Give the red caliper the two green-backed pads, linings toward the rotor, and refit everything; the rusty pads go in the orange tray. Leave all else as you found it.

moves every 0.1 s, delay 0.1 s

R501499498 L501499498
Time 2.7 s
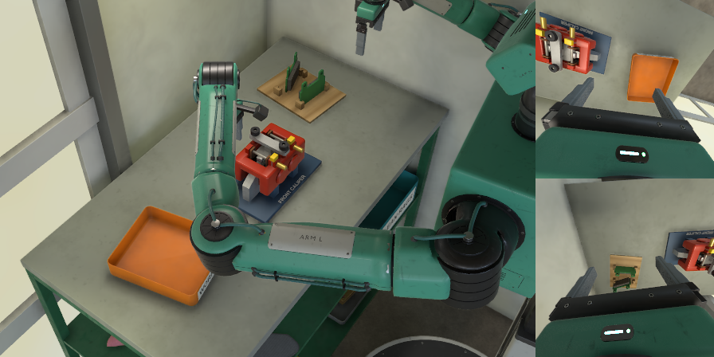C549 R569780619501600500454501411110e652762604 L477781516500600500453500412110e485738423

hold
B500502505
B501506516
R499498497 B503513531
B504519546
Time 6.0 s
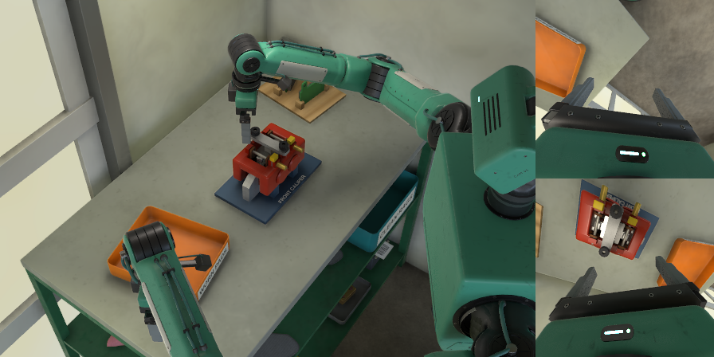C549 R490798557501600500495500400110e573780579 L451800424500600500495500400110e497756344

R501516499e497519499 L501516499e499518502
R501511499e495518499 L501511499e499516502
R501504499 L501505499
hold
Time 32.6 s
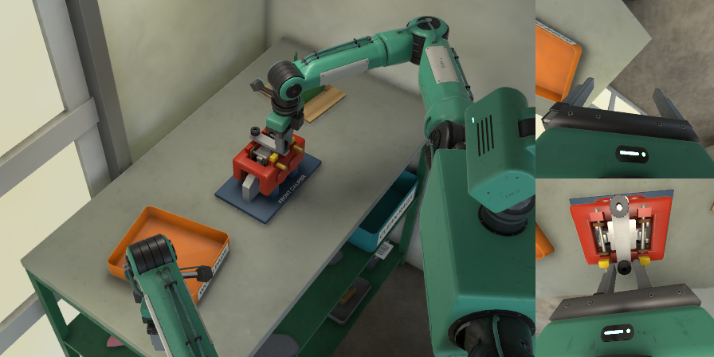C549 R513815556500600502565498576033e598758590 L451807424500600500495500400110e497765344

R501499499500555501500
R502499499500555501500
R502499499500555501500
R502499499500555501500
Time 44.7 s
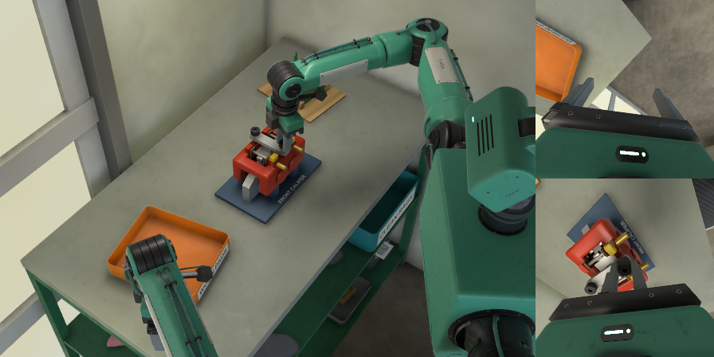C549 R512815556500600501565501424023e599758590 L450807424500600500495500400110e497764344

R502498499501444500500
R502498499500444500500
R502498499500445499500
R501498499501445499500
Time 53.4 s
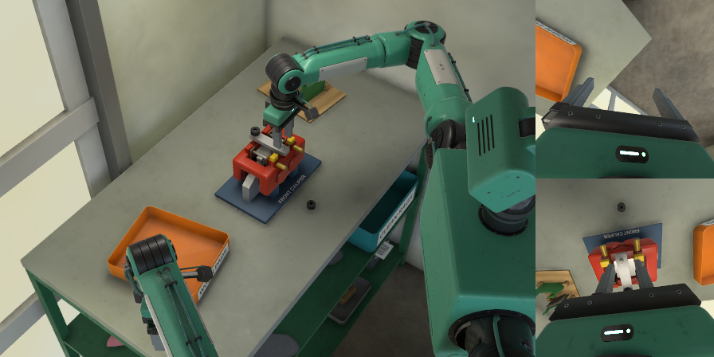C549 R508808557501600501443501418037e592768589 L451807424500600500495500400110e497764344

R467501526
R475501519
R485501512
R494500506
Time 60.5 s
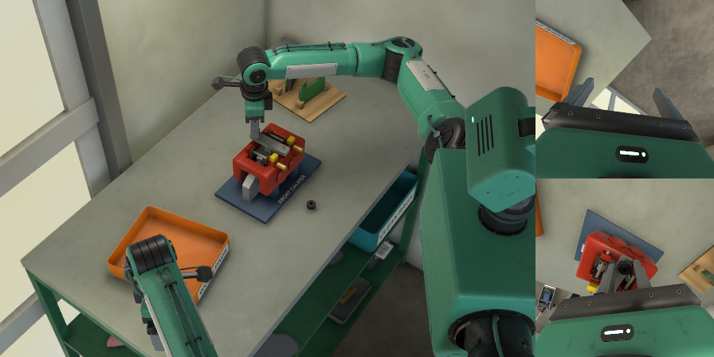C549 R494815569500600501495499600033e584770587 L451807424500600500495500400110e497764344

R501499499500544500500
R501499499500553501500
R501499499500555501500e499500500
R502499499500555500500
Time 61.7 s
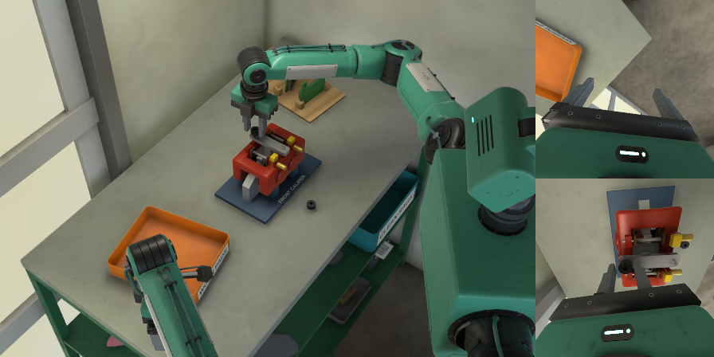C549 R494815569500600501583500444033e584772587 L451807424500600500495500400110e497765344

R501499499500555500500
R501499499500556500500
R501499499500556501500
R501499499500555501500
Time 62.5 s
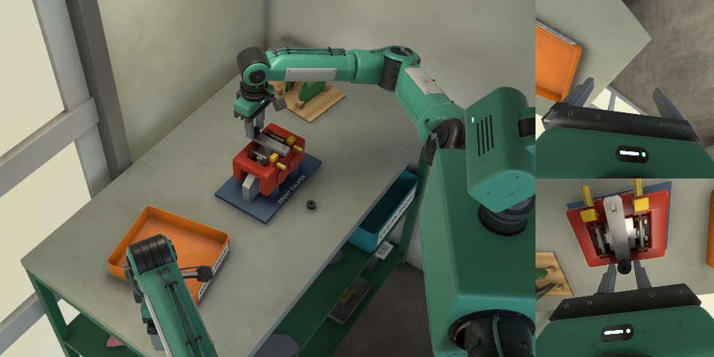C549 R494815569501600501428501431033e584777586 L450807424500600500495500400110e497765344

R501499498500555500500e497505498
R501499499500555500500
R501498499500555501500
R502499499500556501500
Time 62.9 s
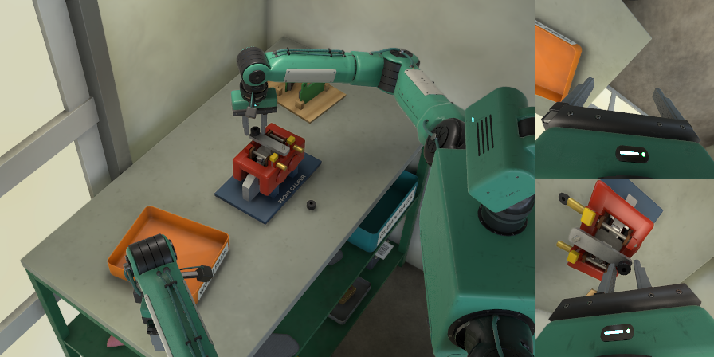C549 R494815569501600501400501496033e583778585 L451807424500600500495500400110e497764344

R502499499500556500500
R501499499500555500500
R501499499500551501500
R501499499500532501500
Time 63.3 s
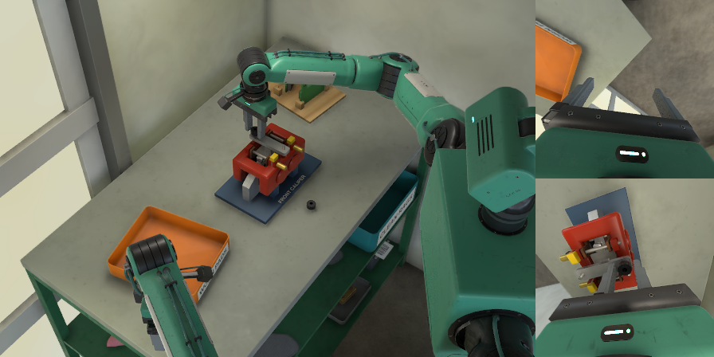C549 R494815569501600501438500578033e583782584 L451807424500600500495500400110e497764344

R501499499500511500500
hold
R501498499500500500467
hold
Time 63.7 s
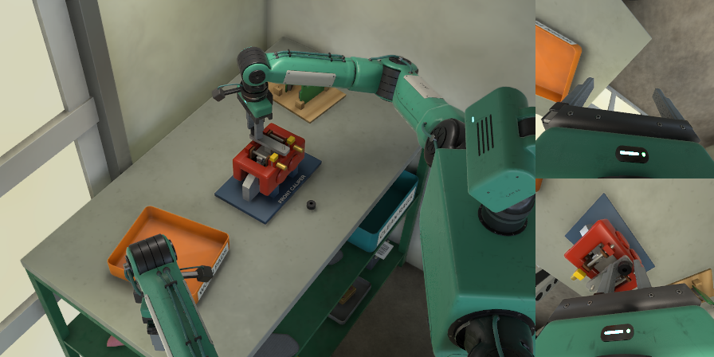C549 R494815569501600501454500589033e583782584 L451807424500600500495500400110e497764344

hold
hold
R501498499500496500500
R501498499500477500500
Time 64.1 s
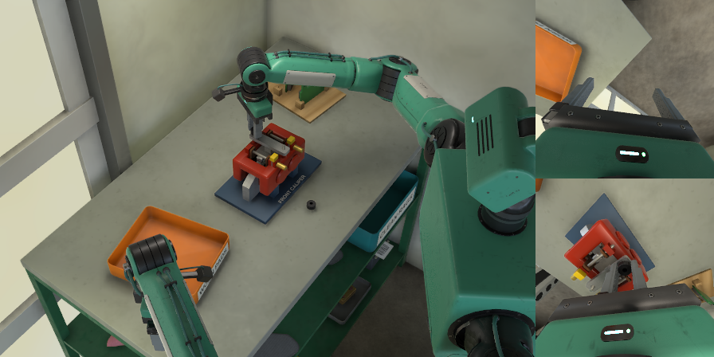C549 R494815569501600501452500587023e583782584 L451807424500600500495500400110e497764344

R501498499500456500500
R501498499500446500500
R501498499500445500500
R501498500500445500500
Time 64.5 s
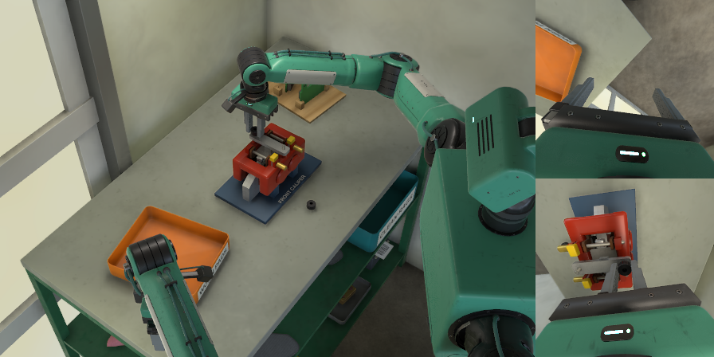C549 R494815569500600501405500532023e583780585 L451807424500600500495500400110e497764344

R501498500501445500500
R500498500501445500500
R500498500501445500500
R500498500501445500500
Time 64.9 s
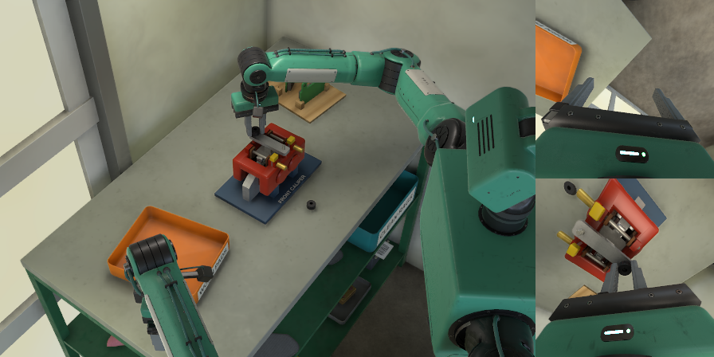C549 R494815569500600501413501452023e584777585 L451807424500600500495500400110e497764344

R500498500501444500500
R500498500501444500500
R500498499501445500500
R499498499501445500500
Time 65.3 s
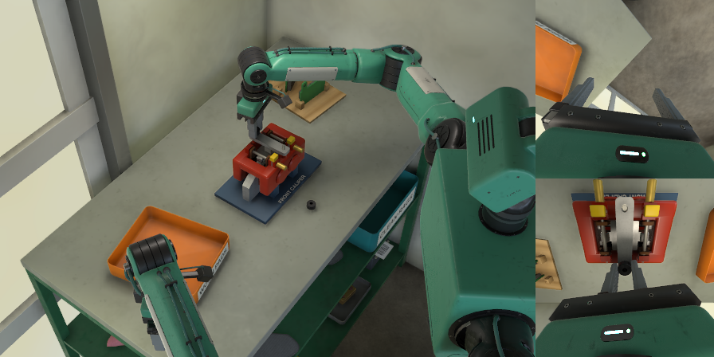C549 R494815569500600500478500403023e584775586 L451807424500600500495500400110e497764344

R499498499501445500500
R499498499501445500500
R499498499501444500500
R499498499501444500500
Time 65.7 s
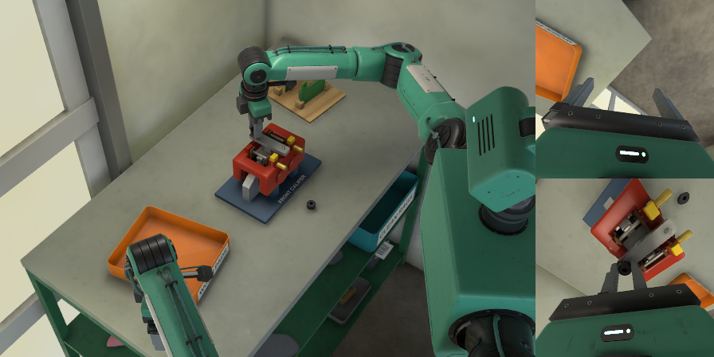C549 R494815569501600500548500412023e584774586 L451807424500600500495500400110e497764344

R499498498501445500500
R499498498501445500500
R500498498500444500500
R500498498500445500500
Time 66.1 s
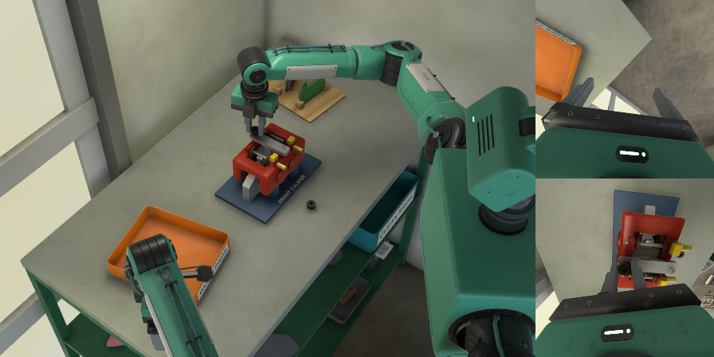C549 R494815569501600501599499488023e584772587 L451807424500600500495500400110e497764344

R500498498500445500500
R500498498500444500500
R500498498500444500500
R500498498500445500500
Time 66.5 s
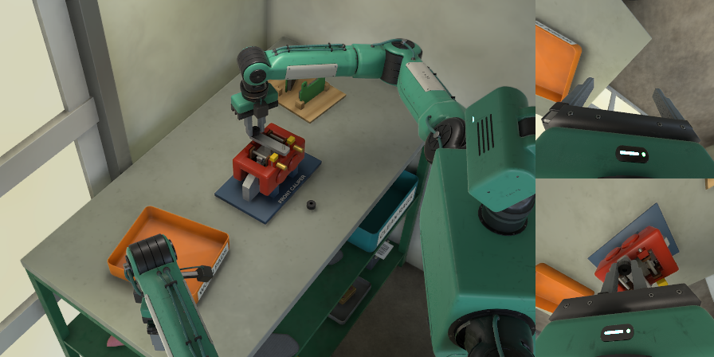C549 R494815569500600501576499566023e584771587 L451807424500600500495500400110e497764344

R500498498500445500500
R501498498501444500500
R501498498501448500500
R501498498501468500500
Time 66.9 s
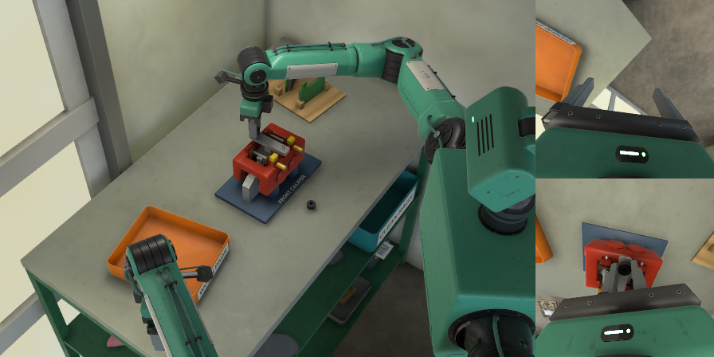C549 R494815569500600501504499600023e584770587 L450807424500600500495500400110e497764344

R501498499501489500500
hold
hold
R501498499501500500510
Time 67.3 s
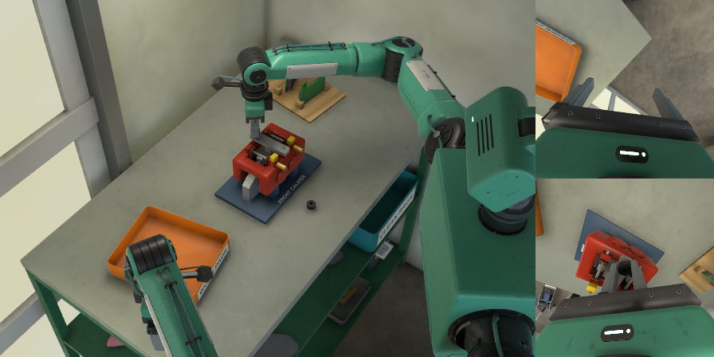C549 R494815569500600501494499600023e584770587 L451807424500600500495500400110e497764344

hold
hold
hold
R501499499500504500500
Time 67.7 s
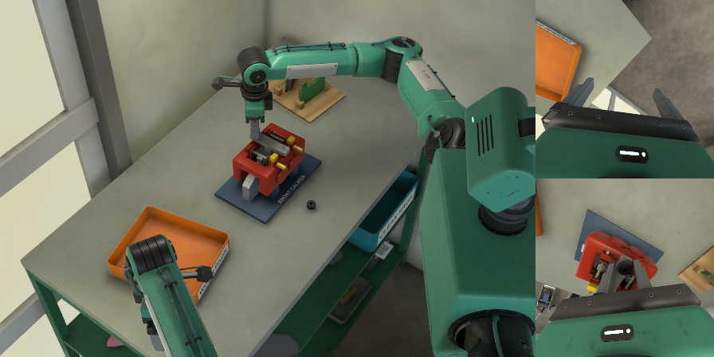C549 R494815569500600501494499600033e584770587 L451807424500600500495500400110e497764344

R501499499500523500500
R501499499500544500500
R501499499500554501500e497502499
R501499499500555501500
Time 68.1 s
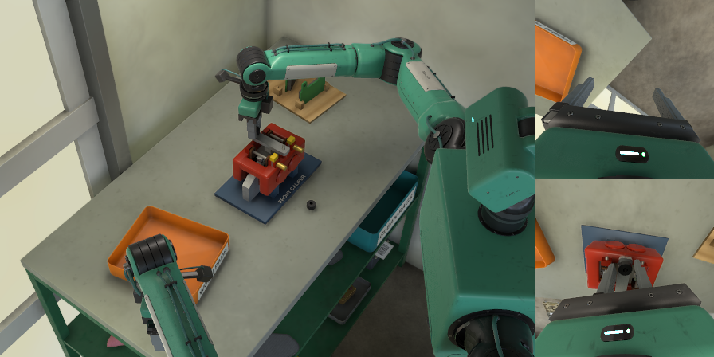C549 R494815569501600501538499593033e584771587 L451807424500600500495500400110e497764344

R502498499500555500500
R502499499500555500500
R501499499500556501500
R501498499500556501500
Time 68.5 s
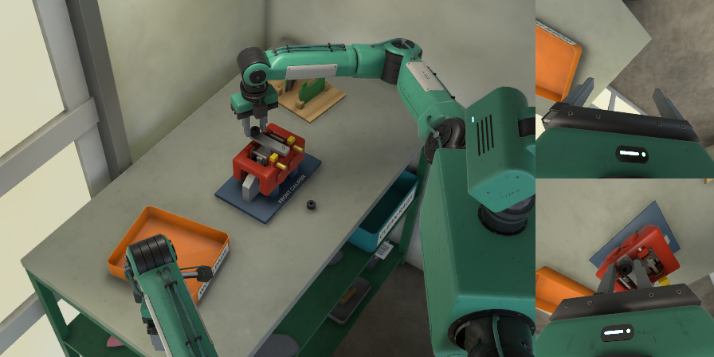C549 R494815569500600501597500524033e584772587 L451807424500600500495500400110e497764344

R501499499500555500500
R501499499500555500500
R501499499500555500500
R501499499500555501500e497502499
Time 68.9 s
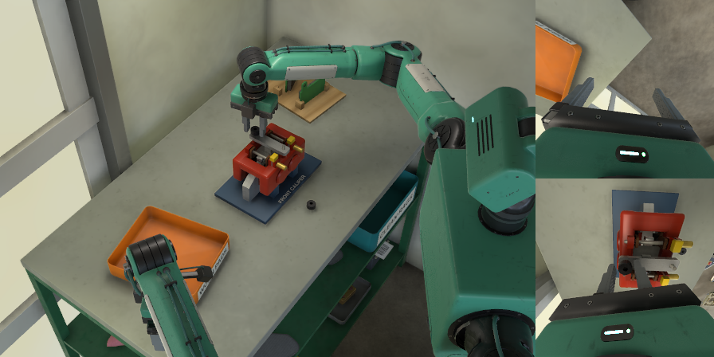C549 R494815569500600501588500453033e584773587 L451807424500600500495500400110e497764344

R501499499500555501500
R501498499500555500500
R502499498499555500500
R501499499500556501500
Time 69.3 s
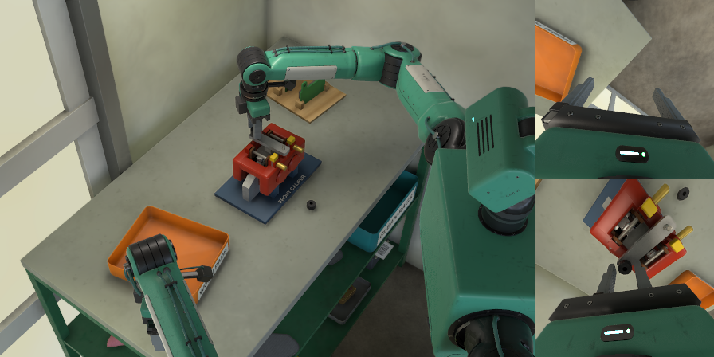C549 R494815569501600501514501401033e584774586 L451807424500600500495500400110e497764344

R501499499500555500500
R501498499500555500500
R501499499500556501500
R502499499500555501500
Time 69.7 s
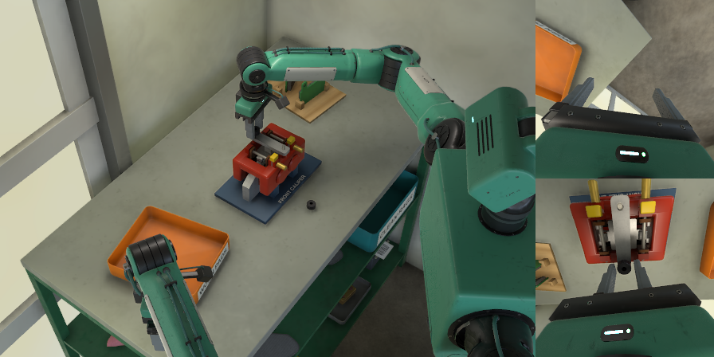C549 R494815569501600501444501417033e583775586 L451807424500600500495500400110e497764344

R502499499500555500500
R501499499500555500500
R501499499500555501500e497505498
R501499499500556501500
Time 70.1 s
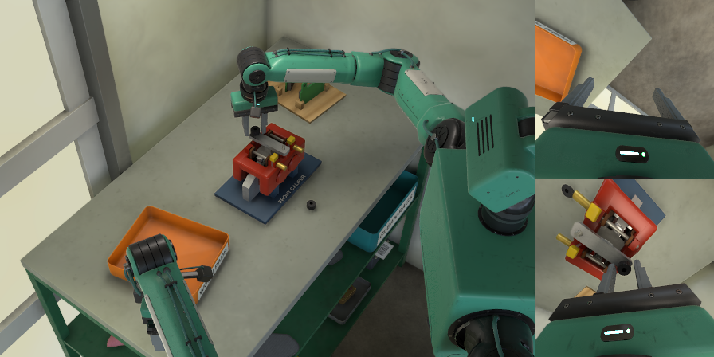C549 R494815569500600501400501496033e583778585 L450807424500600500495500400110e497764344

R501498499500556500500
R501499499500555500500
R501499499500555501500
R502499499500551501500
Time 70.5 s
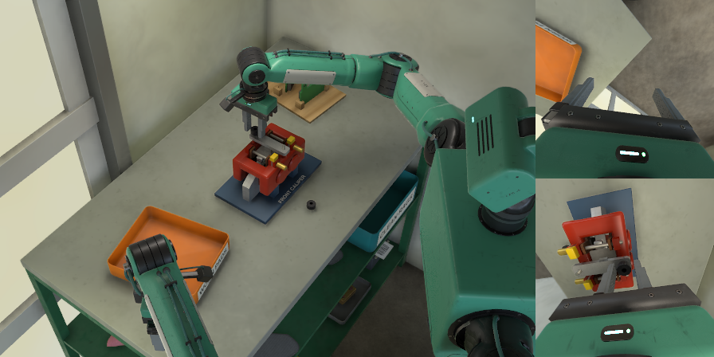C549 R494815569500600501430500572033e583781584 L450807424500600500495500400110e497764344

R502499499500532500500
hold
R500498499500502500500
R501498499500500500467
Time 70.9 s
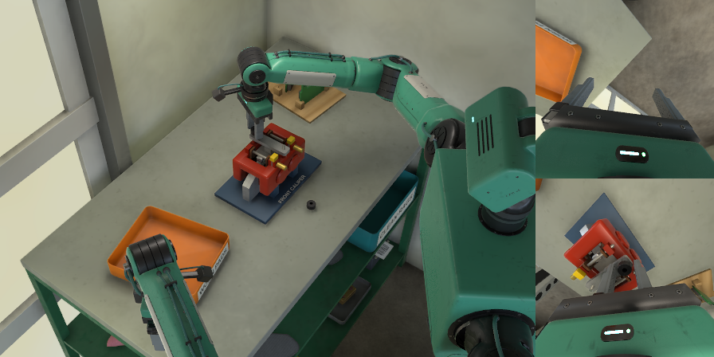C549 R494815569501600501454500589033e583782584 L451807424500600500495500400110e497764344

hold
R501499499
hold
R501499499501496500500
R501499499501477500500
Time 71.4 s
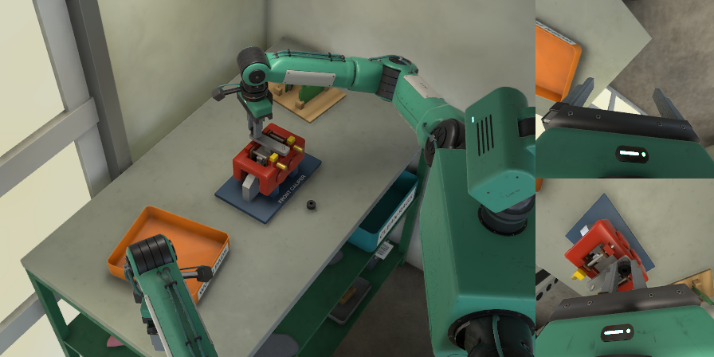C549 R494815569501600501453500588023e582782584 L451807424500600500495500400110e497764344

R501499499500456500500
R501499499500447500500
R501499500501445500500
R501499500500445500500
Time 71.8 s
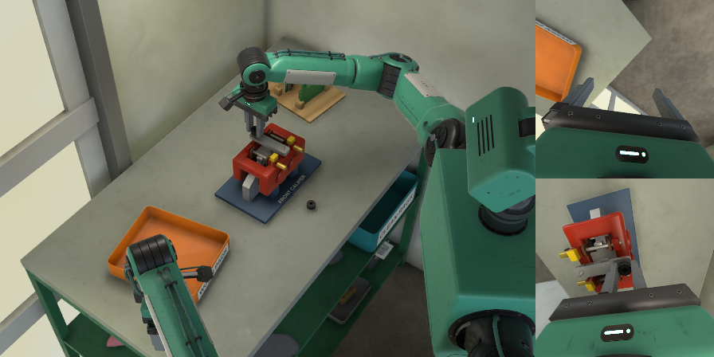C549 R494815569501600501414500551023e583780584 L451807424500600500495500400110e497764344

R501499500500445500500
R500499500501445500500
R500499500501445500500
R500499500500444500500
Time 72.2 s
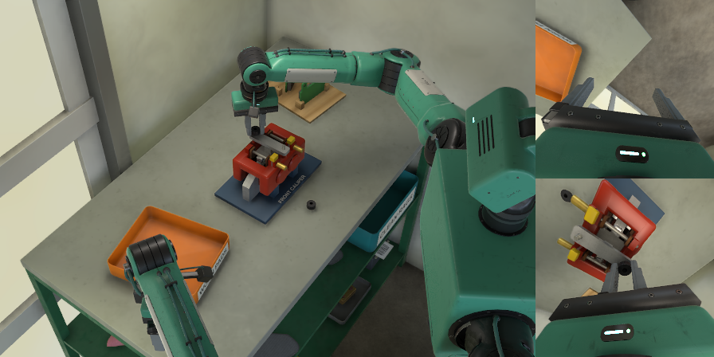C549 R494815568501600501404501471023e583778585 L451807424500600500495500400110e497764344

R500499500500444500500
R500499500501445500500
R499499499501445500500
R499499499501445500500
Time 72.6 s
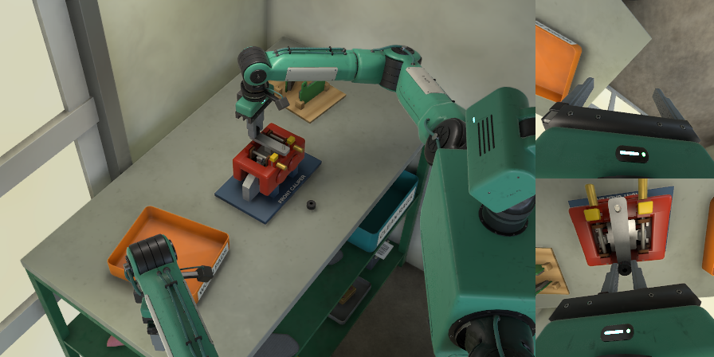C549 R494815569501600501468501405023e584775586 L451807424500600500495500400110e497764344

R499499499501445500500
R499499499501445500500
R499499499501445500500
R499499499501444500500
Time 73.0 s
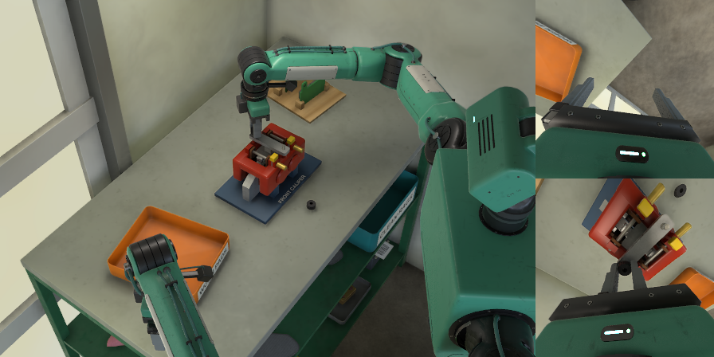C549 R494815569501600501548500412023e584774586 L451807424500600500495500400110e497764344

R499499498500444500500
R499499498500445500500
R500499498500445500500
R500499498500444500500
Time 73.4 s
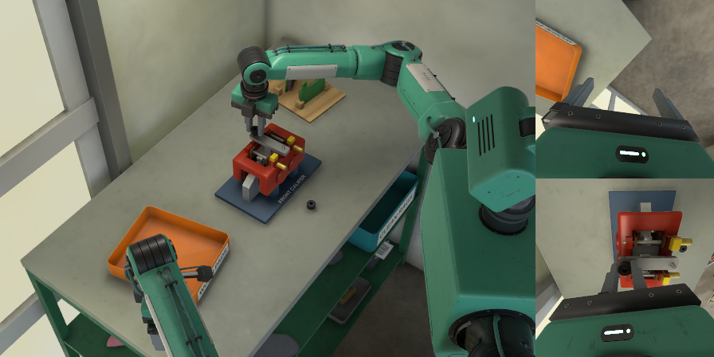C549 R494815569501600501597499477023e584772587 L451807424500600500495500400110e497764344

R500499498500444500500
R500499498500445500500
R500499498500445500500
R500499498500445500500
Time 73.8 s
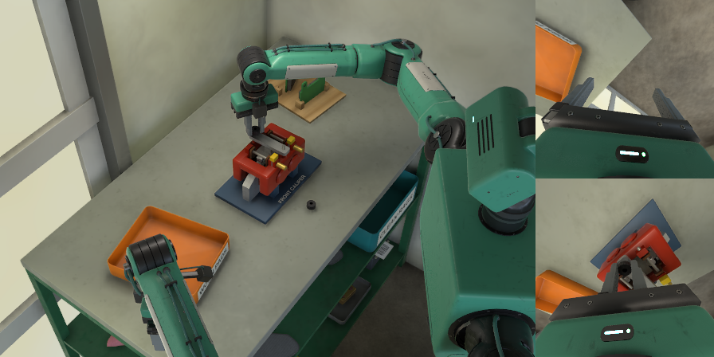C549 R494815569501600501588499548023e584771587 L451807424500600500495500400110e497764344

R500499498501445500500
R501499498501445500500
R501498498500448500500
R501499498500468500500
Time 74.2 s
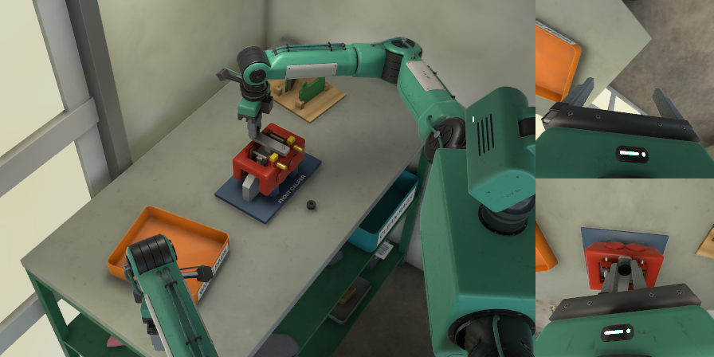C549 R494815569500600501523499597023e584771587 L451807424500600500495500400110e497764344

R501499499500488500500
hold
hold
R501499499500501500510
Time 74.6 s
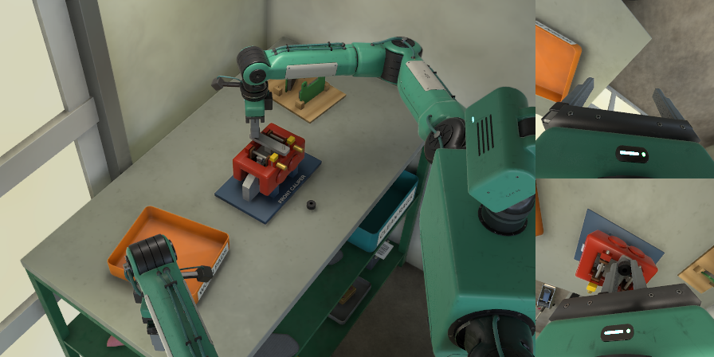C549 R494815569501600501494499600023e584770587 L451807424500600500495500400110e497764344

hold
hold
hold
R501498499500503500500
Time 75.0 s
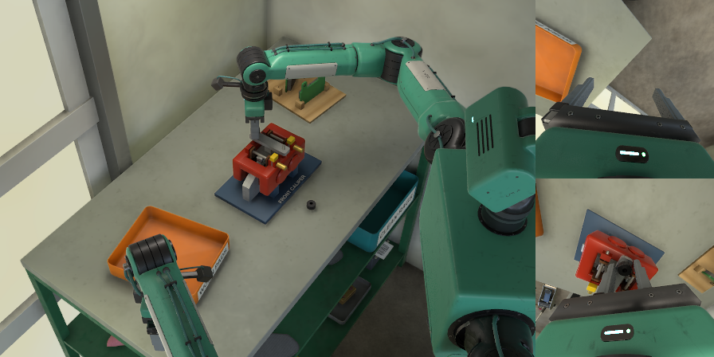C549 R494815569501600501495499600033e584770587 L451807424500600500495500400110e497764344

R501498499500523500500
R501499499500544501500
R501499499500553501500e497502499
R501499499500555500500
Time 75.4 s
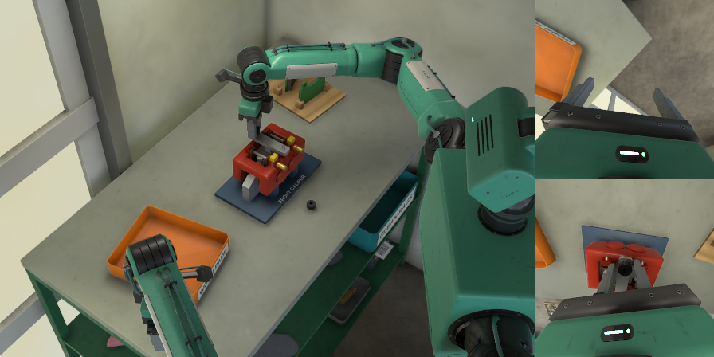C549 R494815569500600501538499593033e584771587 L451807424500600500495500400110e497764344

R501498499500556500500
R502499499500555500500
R501499499500555500500
R501499499500555500500
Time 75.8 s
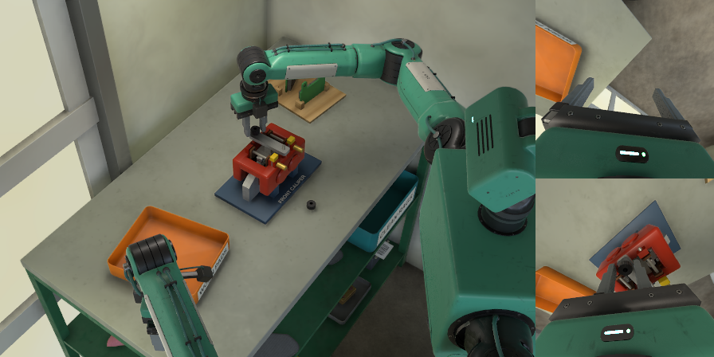C549 R494815569500600501597500524033e584772587 L451807424500600500495500400110e497764344

R501499499500555500500
R502499499500555500500
R501498499500556500500e497502499
R501499498501556500500
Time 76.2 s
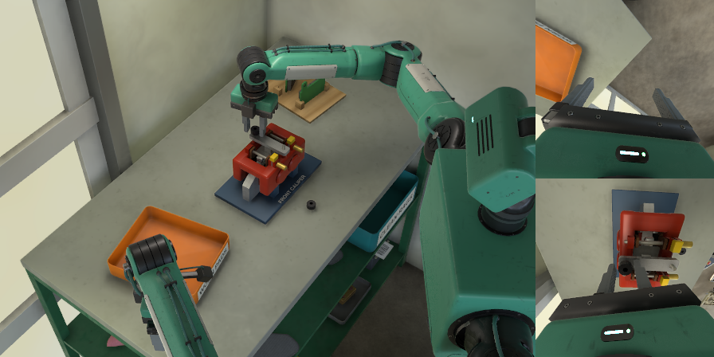C549 R494815569501600500583500444033e584773587 L451807424500600500495500400110e497764344

R501499499501555501500
R501499499500555501500
R501498499499556500500
R501499499499555500500
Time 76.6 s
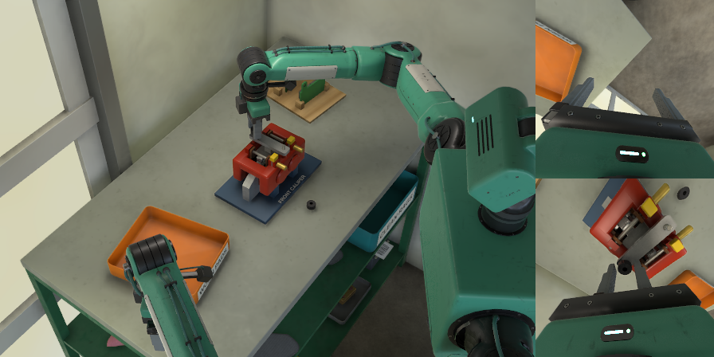C549 R494815569500600501514501401033e584774586 L451807424500600500495500400110e497764344

R501499499500555500500
R502499499500555500500
R502499499500555501500
R502499499500555501500
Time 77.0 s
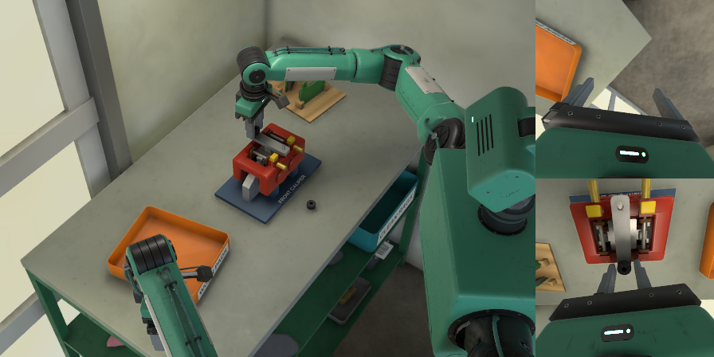C549 R494815569500600501436501423033e584776586 L450807424500600500495500400110e497764344

R501498499500556500500
R501499499500556500500
R501499499500555500500
R501499499500555500500e497505498
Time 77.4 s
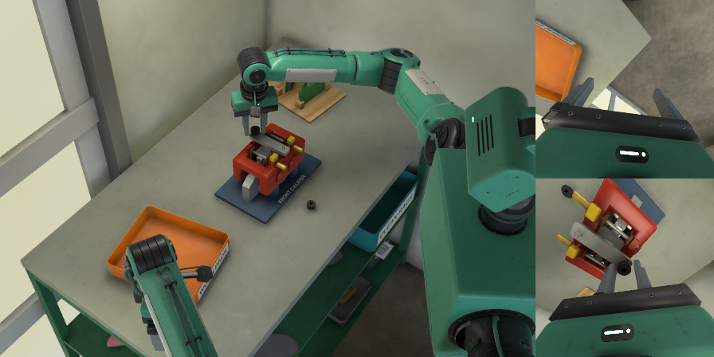C549 R494815569501600501400501496033e583778585 L450807424500600500495500400110e497764344

R501499499500555501500
R501498499500555501500
R501499499500555500500
R501499499500552500500
